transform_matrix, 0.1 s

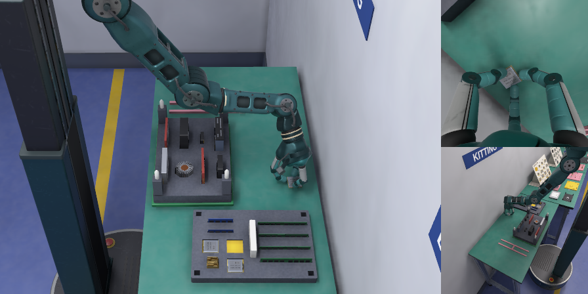R 543 0 19, 1 0 -100, -51 86 -1, 28, tips 0 -24 152, 16 9 150, -21 12 152. Base. Camera 317 -1189 1351, 1 70 -71, 100 0 1
matrix: -0.857 -0.514 0.008 0.543 -0.514 0.858 -0.002 0.000 -0.006 -0.006 -1.000 0.019; gripper: 0.028; thumb: 0.000 -0.024 0.152; index: 0.016 0.009 0.150; middle: -0.021 0.012 0.152
base: 0.000 0.000 0.000

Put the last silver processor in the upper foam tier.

matrix: -0.858 -0.514 0.008 0.543 -0.514 0.858 -0.002 0.000 -0.006 -0.006 -1.000 0.022; gripper: 0.012; thumb: 0.000 -0.018 0.150; index: 0.014 0.008 0.149; middle: -0.013 0.007 0.148
